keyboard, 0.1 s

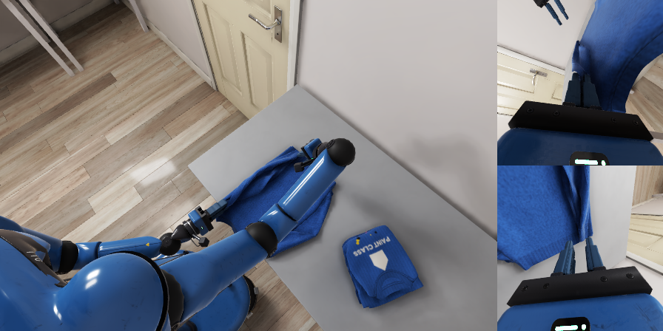R 110 872 447, -31 86 40, -54 -51 68, 24. L -178 953 313, 78 11 62, 8 96 -27, 8. Base. Camera 985, -8 90 44, 100 9 0

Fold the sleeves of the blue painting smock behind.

L> z4
